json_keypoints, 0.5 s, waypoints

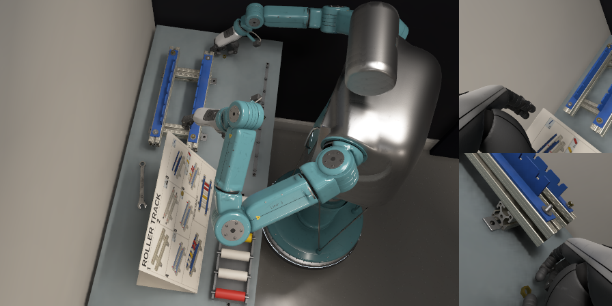R 570 -262 792, 0 0 -100, 87 50 0, 12, tips 18 28 107, 17 66 108, 6 43 74. L 419 236 1142, 0 0 -100, -100 0 0, 96, tips 15 12 123, 21 -106 124, 4 -106 125. Base. Camera 167 811 2365, 13 -40 -91, -92 -39 4
{"right": {"points": [570.5, -261.8, 911.7, 556.6, -269.4, 791.7, 584.0, -253.8, 791.7], "thumb": [17.7, 28.1, 106.5], "index": [17.3, 66.2, 107.6], "middle": [6.2, 43.1, 73.6]}, "left": {"points": [419.5, 236.3, 1262.0, 361.5, 236.2, 1142.1, 477.5, 236.3, 1142.0], "thumb": [15.2, 12.0, 123.1], "index": [21.2, -105.7, 124.2], "middle": [4.1, -106.2, 125.3]}, "base": [0.0, 0.0, 0.000]}

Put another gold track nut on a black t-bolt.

{"right": {"points": [570.5, -260.6, 891.6, 556.7, -268.2, 771.6, 584.1, -252.6, 771.6], "thumb": [17.7, 27.8, 106.6], "index": [17.1, 66.1, 107.6], "middle": [6.2, 42.6, 73.0]}, "left": {"points": [419.3, 235.9, 1262.2, 361.2, 235.9, 1142.2, 477.2, 236.0, 1142.2]}, "base": [0.1, 0.3, 0.000]}
